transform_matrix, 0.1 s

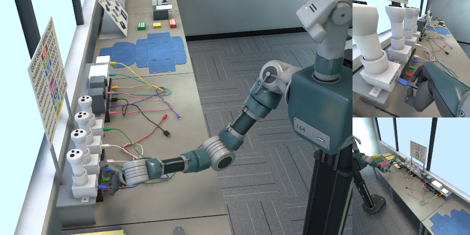R 604 -423 117, 43 -26 -86, -51 -86 0, 7, tips 17 31 106, 18 63 107, 6 43 75, -10 40 66, -21 39 60. Base. Camera 995 636 1168, -45 -69 -57, -82 57 -5
matrix: 0.742 -0.514 0.431 0.604 -0.443 -0.858 -0.261 -0.423 0.504 0.003 -0.864 0.117; gripper: 0.007; thumb: 0.017 0.031 0.106; index: 0.018 0.063 0.107; middle: 0.006 0.043 0.075; ring: -0.010 0.040 0.066; little: -0.021 0.039 0.060
base: 0.000 0.000 0.000

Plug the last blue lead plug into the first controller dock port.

matrix: 0.741 -0.513 0.433 0.605 -0.443 -0.858 -0.260 -0.423 0.505 0.001 -0.863 0.112; ring: -0.010 0.041 0.067
